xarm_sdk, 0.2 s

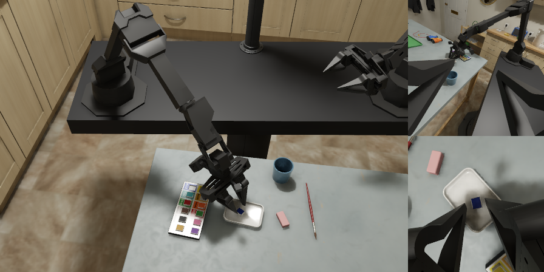R 476 -87 830, 33 37 -87, 73 -68 -1, 30. L 233 161 1048, 34 -91 -23, -94 -35 0, 66. Camera 1009 -176 1709, -66 0 -75, 0 100 0
right.set_servo_cartesian([475.9, -87.1, 830.1, -179.6, -29.6, 47.0])
right.set_gripper_position(386)
left.set_servo_cartesian([232.6, 160.9, 1048.1, -179.1, -76.7, -70.3])
left.set_gripper_position(850)

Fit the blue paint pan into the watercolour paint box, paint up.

right.set_servo_cartesian([477.3, -85.8, 824.2, -179.6, -29.6, 47.0])
left.set_servo_cartesian([232.5, 160.9, 1048.1, -179.3, -76.6, -70.1])
